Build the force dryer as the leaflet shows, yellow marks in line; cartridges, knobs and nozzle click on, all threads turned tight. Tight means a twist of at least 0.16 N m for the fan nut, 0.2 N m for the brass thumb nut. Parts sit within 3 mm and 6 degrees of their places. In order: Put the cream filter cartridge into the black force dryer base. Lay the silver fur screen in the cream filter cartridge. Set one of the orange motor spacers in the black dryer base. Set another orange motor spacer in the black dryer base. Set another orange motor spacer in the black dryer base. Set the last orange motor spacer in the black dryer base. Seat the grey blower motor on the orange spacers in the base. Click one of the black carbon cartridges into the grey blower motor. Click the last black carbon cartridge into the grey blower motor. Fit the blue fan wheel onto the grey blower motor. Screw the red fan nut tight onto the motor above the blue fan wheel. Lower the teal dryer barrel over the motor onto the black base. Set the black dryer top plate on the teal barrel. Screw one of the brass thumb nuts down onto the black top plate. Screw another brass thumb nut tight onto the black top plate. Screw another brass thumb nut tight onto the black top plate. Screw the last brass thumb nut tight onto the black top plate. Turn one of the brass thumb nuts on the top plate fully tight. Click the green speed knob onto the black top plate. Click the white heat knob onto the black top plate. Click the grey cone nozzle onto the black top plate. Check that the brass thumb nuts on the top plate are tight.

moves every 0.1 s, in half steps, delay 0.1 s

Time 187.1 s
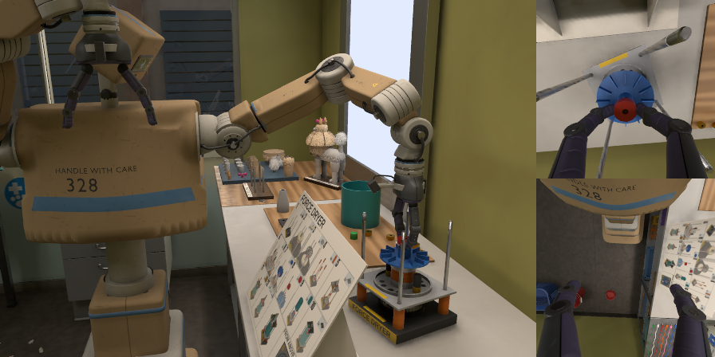C515 R431528455500600500599500517126t500426646i500574647e373490474 L575599481501600501507499600024t500520645i500479646e542513523

L496494502500608500500
L496494502500610500500t500466481e486476484
L496494502500608500500
L496494502500608500500
L496494502500608498500
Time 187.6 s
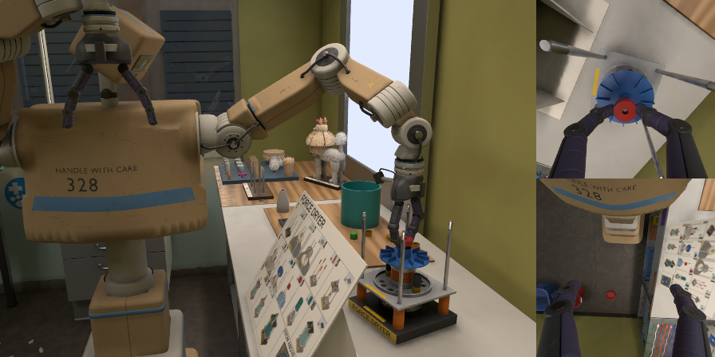C515 R431528455500600500599500517126t500426646i500574647e373490474 L575599481500600500587500550024t500520645i500479646e539508521

L496494502500608498500
L496494502502608500500
L496496502502608500500
L496494504500610498500
L496494504500606498500
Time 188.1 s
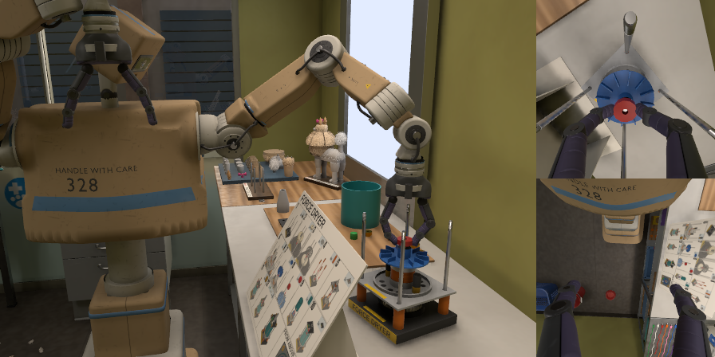C515 R431528455500600500599500517126t500426646i500574647e373490474 L575599480501600500589499455024t500520645i500479646e535503518

L496494504500606500500
L496494504500608500500
L496494504500610500500e492496484
L496496504500608500500e500502490
L496496504500606500500e504504496
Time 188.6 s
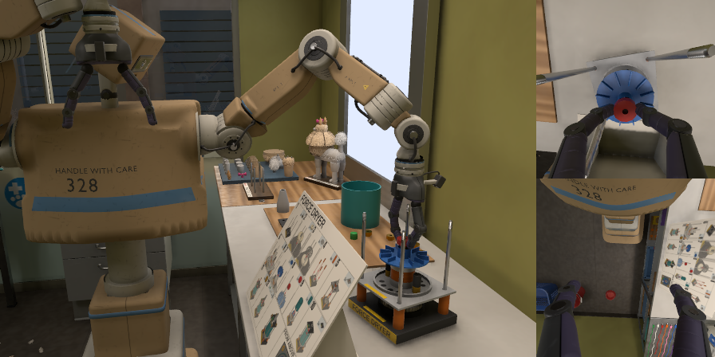C515 R431528455500600500599500517126t500426646i500574647e373490474 L575599480500600500513500401024t500520645i500479646e532501515

L496496504500606498500
L496496504500610498500e500504494
L498494504500610500500e504508496
L498496504500608500500
L498496504500610500500e496498484
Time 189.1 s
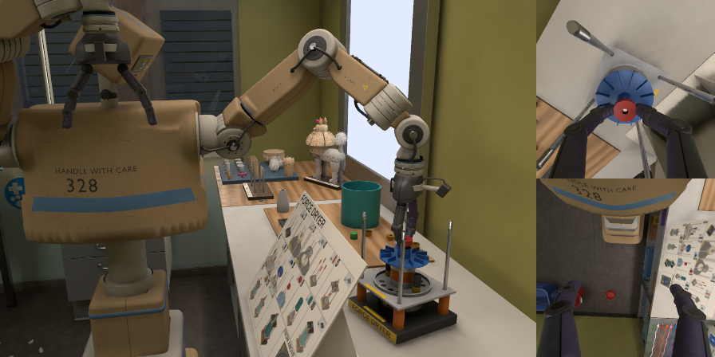C515 R431528455500600500599500517126t500426646i500574647e373490474 L575599480500600500424500434024t500520645i500479646e532500514

L498494504502606500500t500473487i500540478
L498494504502606500500t500491497i500515495
L498494504500600500500t500501500i500499500
L498496504500566500500t500503500i500497500
Lt500505500i500496500
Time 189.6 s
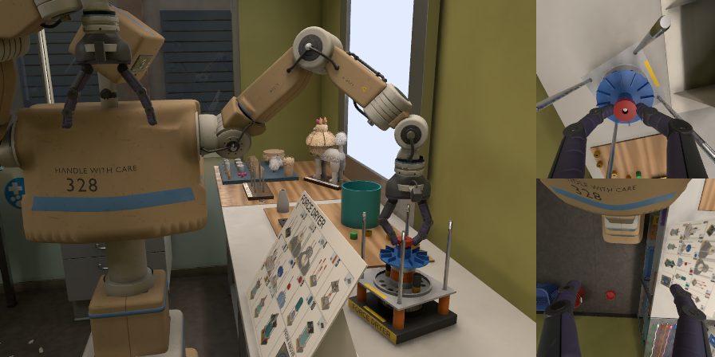C515 R431528455500600500599500517126t500426646i500574647e373490474 L575599481500600501401500514029t500522646i500477647e529498509

L498496502t500508500i500493500
hold
Lt500503500i500496500
Li500499500
L498498502
L498500500
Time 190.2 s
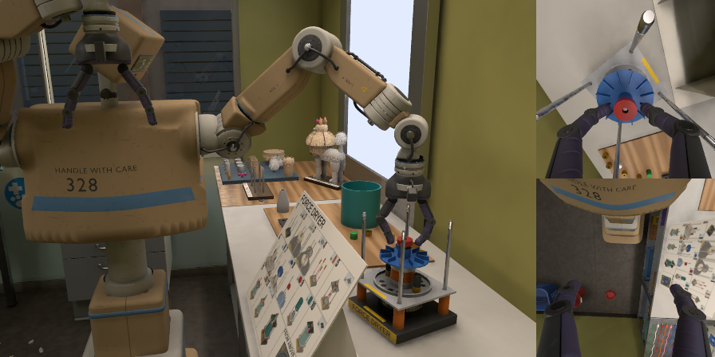C515 R431528455500600500599500517126t500426646i500574647e373490474 L575599481500600501401500515042t500529646i500471647e529499509

hold
hold
hold
L498496504498458500500
L498494504498414500500
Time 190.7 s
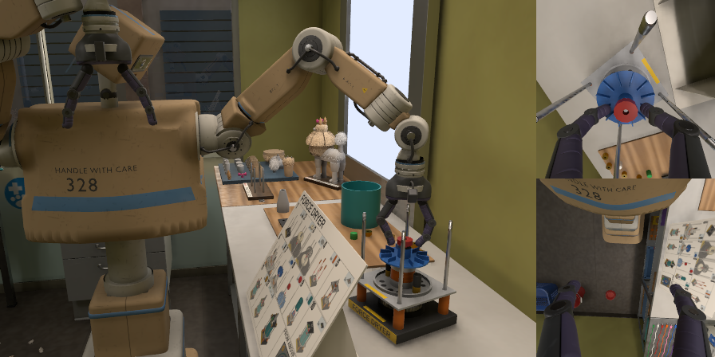C515 R431528455500600500599500517126t500426646i500574647e373490474 L575599480500600501401500513042t500529646i500471647e529499509

L498494502500392500500
L496496502500394498500
L496496502500392498500
L496496502500392500500
L498494502498392500500
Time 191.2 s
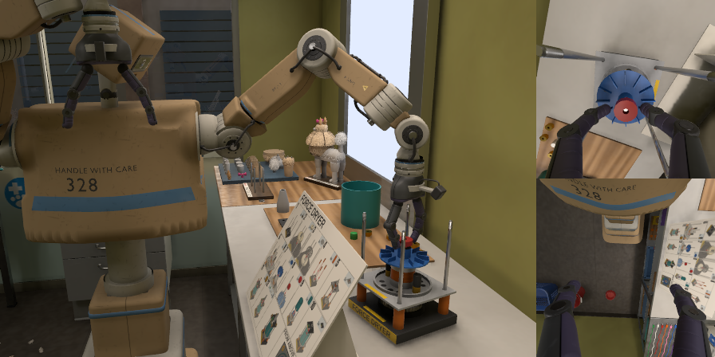C515 R431528455500600500599500517126t500426646i500574647e373490474 L575599481500600500432500427042t500529646i500471647e533501515

L498494502498392500500
L496496502500392500500
L496496502502394500500
L496496502500392498500
L496496502500392498500
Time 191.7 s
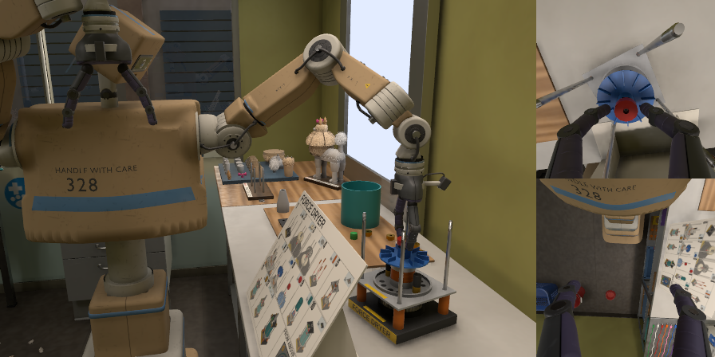C515 R431528455500600500599500517126t500426646i500574647e373490474 L575599481500600500523500403042t500529646i500471647e537505519

L498496502500394500500
L498496502500392500500
L498498502500390500500
L496498502498392500500
L498496502498392500500
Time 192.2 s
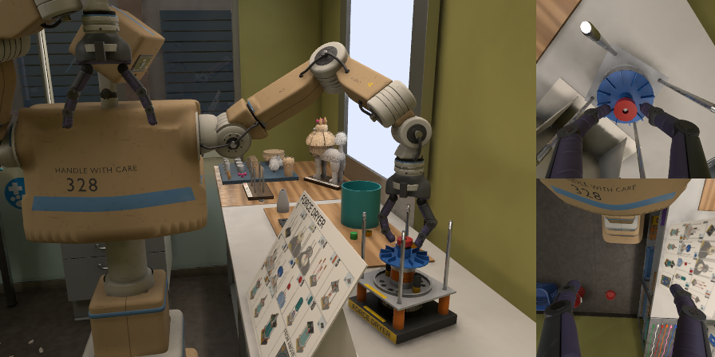C515 R431528455500600500599500517126t500426646i500574647e373490474 L576599481501600500593499464042t500529646i500471647e540510522

L496496502500390500500
L496498502500390500500
L496498502500392500500
L498496502500392500500e504510494
L498496502500392500500t500496501i500505500e498500492
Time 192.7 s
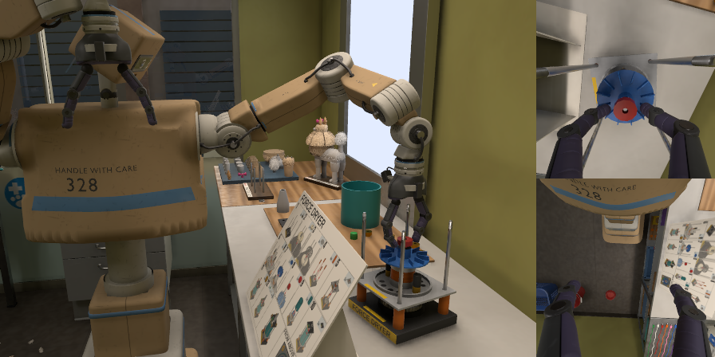C515 R431528455500600500599500517126t500426646i500574647e373490474 L575599481501600500582499557042t500529646i500471647e543514523

L496496502500390500500e498498492
L496496502498392500500t500496500i500505500e500500496
L496496502498394500500t500494500i500505500e500500496
L496496502500398500500t500494500i500505500
L498496502500434500500i500505500
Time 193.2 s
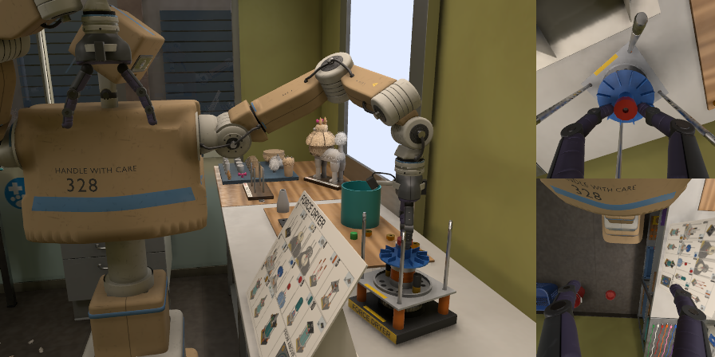C515 R431528456500600500599500517126t500426646i500574647e373490474 L575599481500600500500500600030t500523646i500477647e543514523

L498498502500474500500t500493498i500510497
Lt500479491i500529487
Lt500467482i500545472
L496496502500506500500t500464479i500549467
L496496502500542500500
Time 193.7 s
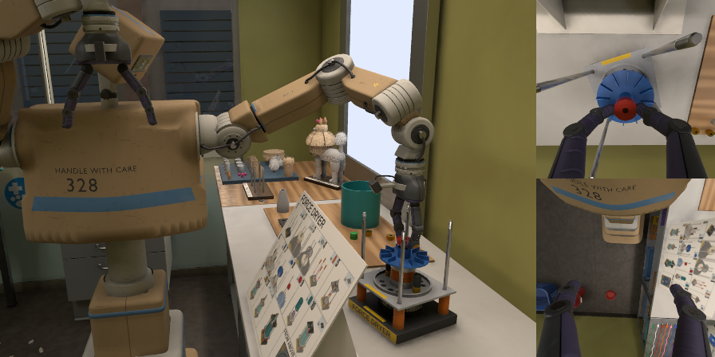C515 R431528455500600500599500517126t500426646i500574647e373491474 L575599481500600501481499598025t500520646i500479646e543515523

L496496502500584500500
L496494502500604500500t500466481
L496494502500608500500
L496496502500610500500
L496494502500612500500
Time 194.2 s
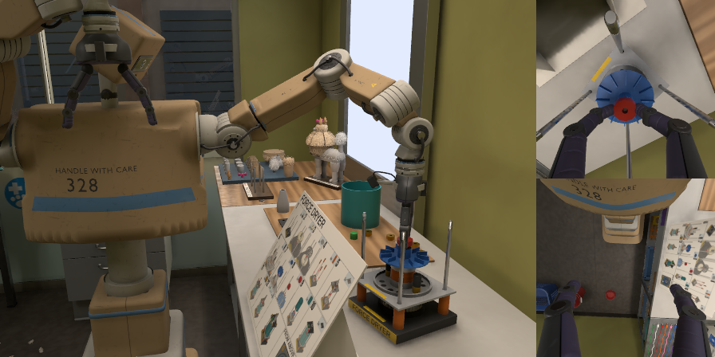C515 R431528455500600500599500517126t500426646i500574647e373490474 L575599481500600501555499583024t500520645i500479646e540510522

L496494502500608500500
L496496502500606498500
L496494502500606498500e483478482
L496494504500606500500
L496496504502610500500
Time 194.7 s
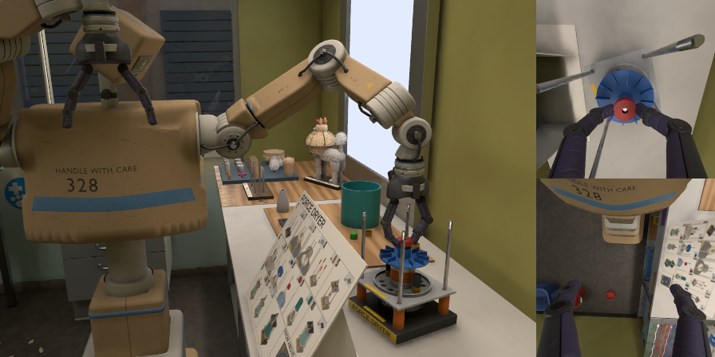C515 R431528456500600500599500517126t500426646i500574647e373490474 L575599480501600500600499501024t500520645i500479646e537505519

L496496504500610500500
L496494504500608500500
L498494504500608498500
L498496504500608498500
L498494504500608500500e494498486
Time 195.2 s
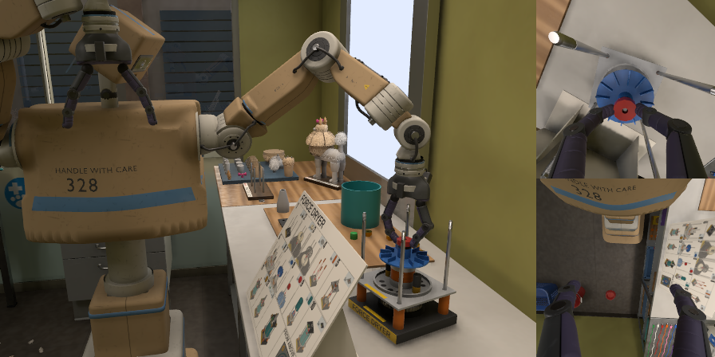C515 R431528455500600500599500517126t500426646i500574647e373490474 L575599480501600500556500417024t500520645i500479646e533501515

L498494504500610500500e500502492
L498496504500608498500e502504498
L498496504500606498500e502504496
L498494504500606500500e502504494
L500496504500610500500e504506496
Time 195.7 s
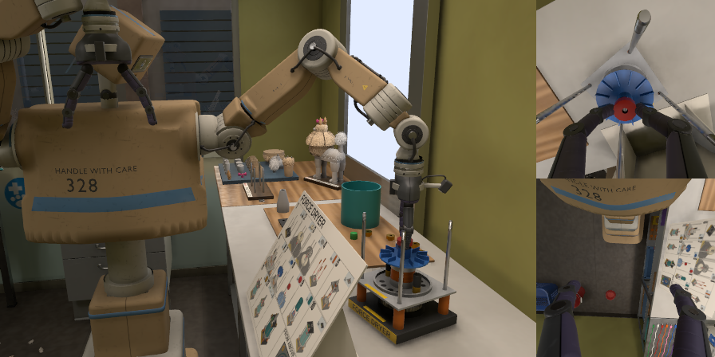C515 R431528456500600500599500517126t500426646i500574647e373490474 L575599480500600500463500407024t500520645i500479646e532501514

L500496504500608500500
L500494502500608498500
L498494502500610498500t500473487i500540479
L498496502500608500500t500490497i500515495
L500494502500600500500t500501500i500499500
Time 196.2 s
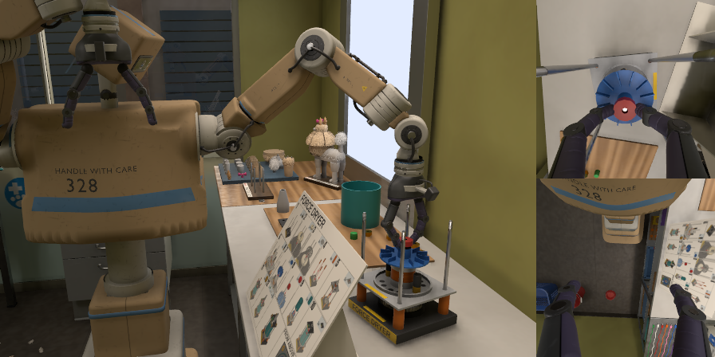C515 R431528456500600500599500517126t500426646i500574647e373491474 L575599481500600500402500479025t500520645i500479646e529499510

L498496502500566500500t500503500i500497500
L498496502500524500500t500504500i500496500
Lt500507500i500494500
hold
hold
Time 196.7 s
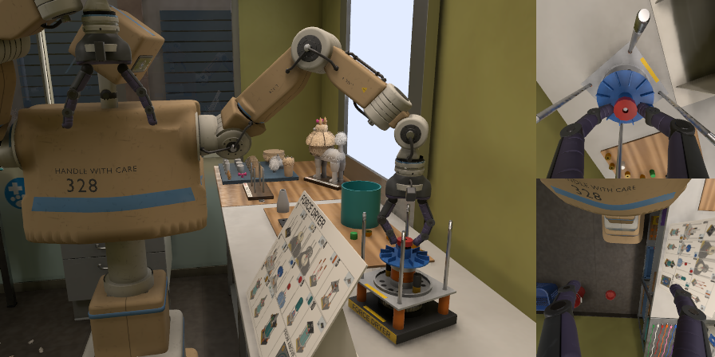C515 R431528456500600500599500517126t500426646i500574647e374491474 L575599481500600500402500518037t500527646i500473646e528499508

L498496500500456498500
L498496500500412498500
L496498502498394500500
L496498502498392500500e523514525
L496496502500390500500
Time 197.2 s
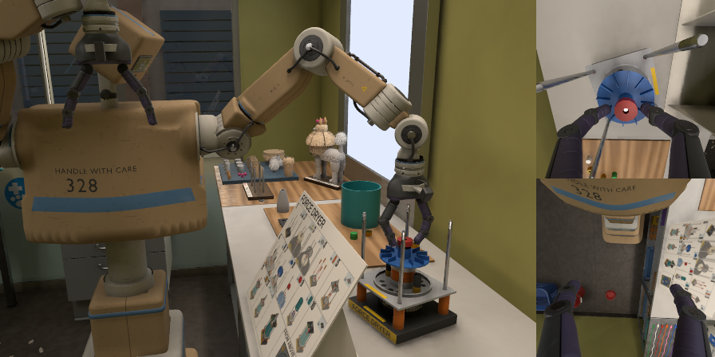C515 R431528455500600500599500517126t500426646i500574647e373490474 L575599481500600500408500460042t500530646i500471647e531500513

L498496502500390500500
L498496502500392500500
L496496502500392500500
L496496502500394500500
L496498502500390498500
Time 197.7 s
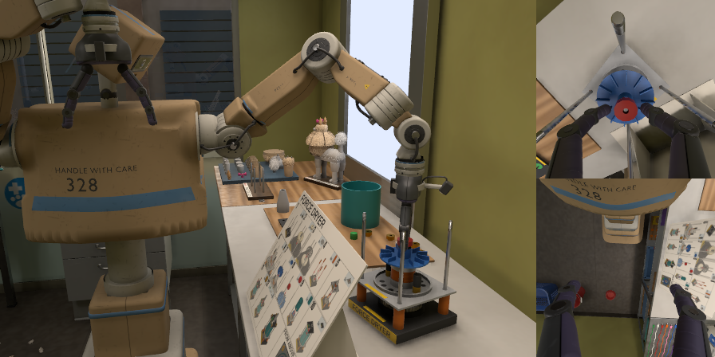C515 R431528455500600500599500517126t500426646i500574647e373490474 L575599481500600500483500401042t500530646i500471647e535503518

L498498502500390498500
L498496500500392500500
L496496500500392500500
L496496502500392500500
L496496502498392500500
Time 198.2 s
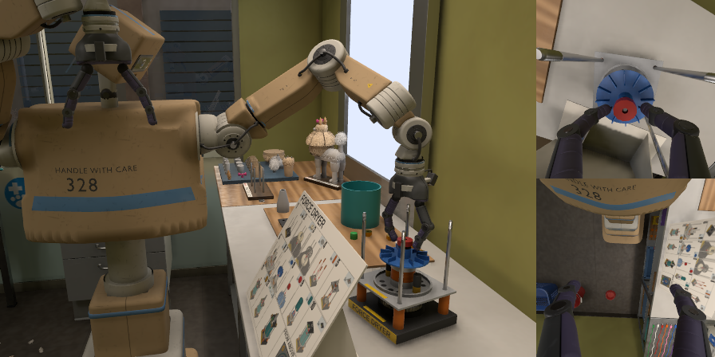C515 R431528455500600500599500517126t500426646i500574647e373490474 L575599480501600500573500432042t500530646i500471647e539508521

L498498502498392500500
L498498502500390500500
L496496502500390500500
L496496502500390500500
L496496502500392500500e506514496
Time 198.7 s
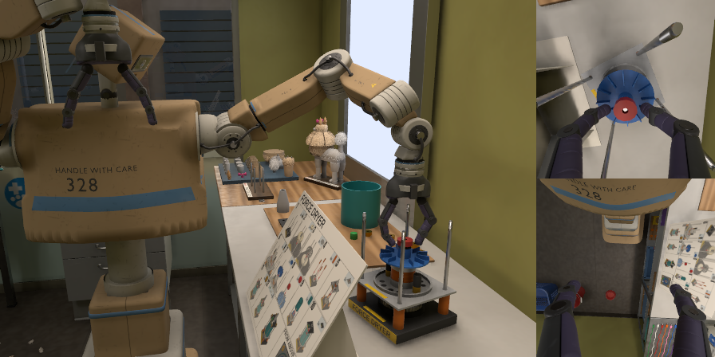C515 R431528455500600500599500517126t500426646i500574647e373490474 L575599480501600500597499524042t500530646i500471647e543514523

L496498502500394500500e502506494
L498496502500392500500t500495500i500505500e500502494
L498496502498390500500e500500494
L496496502498390500500
L496496502500392500500t500495500i500505500e500502494
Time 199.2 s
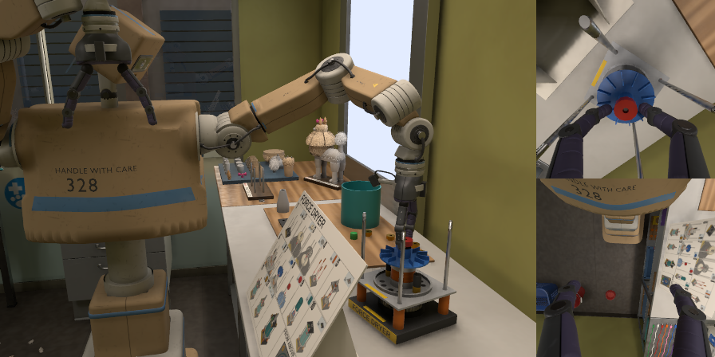C515 R431528455500600500599500517126t500426646i500574647e373491474 L576599480500600500534500594034t500525646i500475646e543515523

L498496504500398500500i500505500
L498496502500434500500t500501500i500505500
L496498502t500493498i500510497
Lt500479492i500529487
Lt500466483i500544473
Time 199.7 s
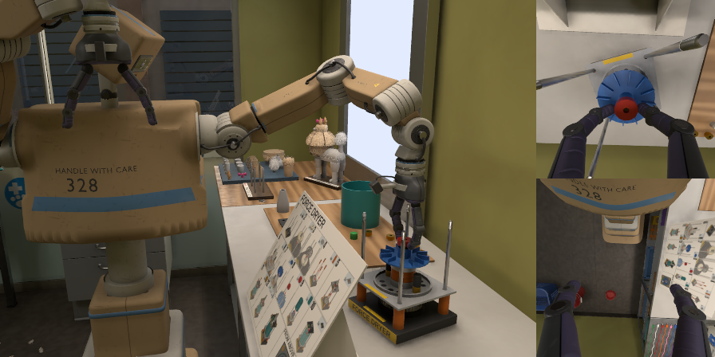C515 R431528455500600500599500517126t500426646i500574647e373490474 L576599480500600500477500597029t500524646i500478647e543515523

Lt500466482i500545472
Lt500472487i500539479
L496494502t500479492i500531486
Lt500484494i500524490
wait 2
L494494502500542498500
